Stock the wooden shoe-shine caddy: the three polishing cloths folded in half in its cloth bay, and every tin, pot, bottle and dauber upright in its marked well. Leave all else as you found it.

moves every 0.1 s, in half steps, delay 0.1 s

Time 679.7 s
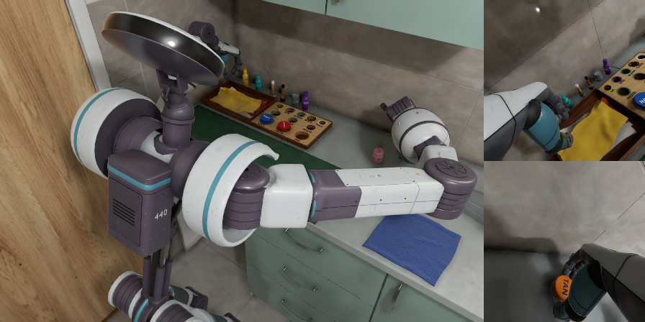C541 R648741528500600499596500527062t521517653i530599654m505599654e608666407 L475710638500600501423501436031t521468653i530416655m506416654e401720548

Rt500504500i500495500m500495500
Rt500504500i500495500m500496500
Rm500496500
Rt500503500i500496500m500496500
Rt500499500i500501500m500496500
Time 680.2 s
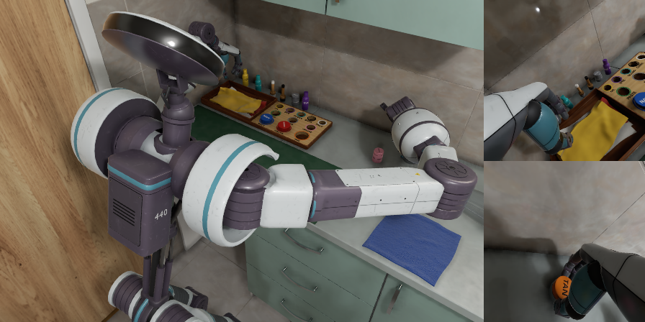C541 R649741528500600499596500527050t522523653i530593654m506592654e608666407 L475710638500600501423501436031t521468653i530416655m506416654e401720548

Rm500499500
Rt500504500i500498500
Rt500510499i500494500m500499500
Rt501513498i500492499m500497499
hold
Rt501512498i500491498m500495499
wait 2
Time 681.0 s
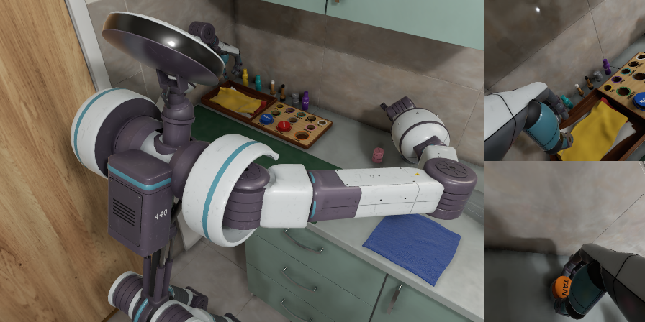C541 R649741528500600499596500527046t522524653i530591654m505590654e608666407 L475710638500600500423501436031t521468653i530416655m506416654e401720548

R500486500
R500472500
R500462500
R495464503
R479466512500498500500
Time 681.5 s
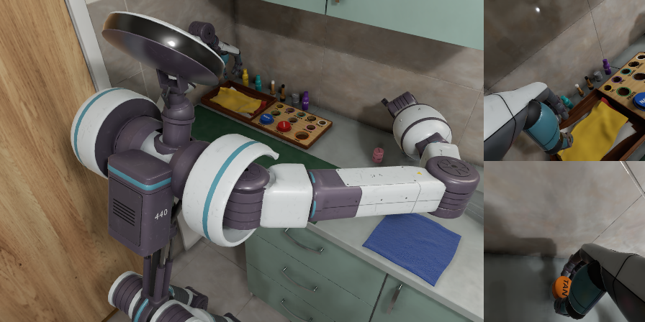C541 R649735528500600500596500527046t522524653i530591654m505590654e609664406 L475710638500600501423501436031t521468653i530416655m506416654e401720548

R461468523500496500500
R443470534500494500500
R427474543500492500500e496486532
R418482545500492500500
R418488545500492500500
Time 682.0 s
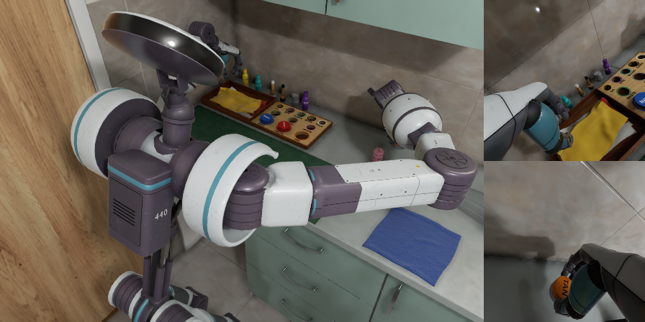C541 R632727537500600500594500533046t522524653i530591654m505590654e608661412 L475710638500600501423501436031t521468653i530416655m506416654e401720548

R423494540498492500500
R426496537498492500500
R429500531500492502500
R427502529500492502500
R426502525500492500500
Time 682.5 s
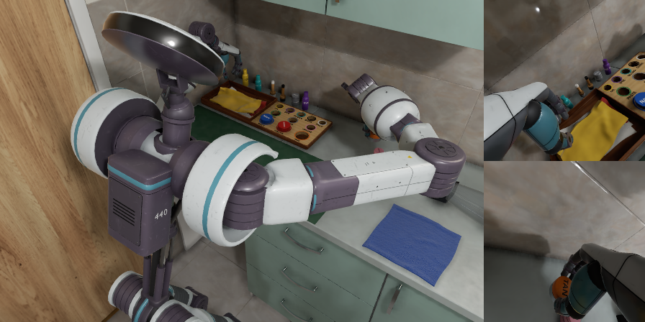C541 R612727547500600499592500540046t522524653i530591654m505590654e606662422 L475710638500600500423500436031t521468653i530416655m506416654e401720548

R422502524500492500500
R424502524500492502500
R422502524500492502500
R423504522500494500500
R423504522500492500500
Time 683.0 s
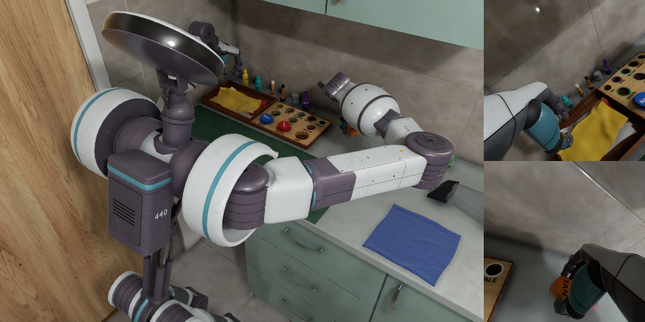C541 R593727553500600500589500546046t522524653i530591654m505590654e603663429 L475710638500600501423500436031t521468653i530416655m506416654e401720548

R424504522500492500500
R423504522500492502500
R421506521498492502500
R420506523498492500500
R414506526500492500500
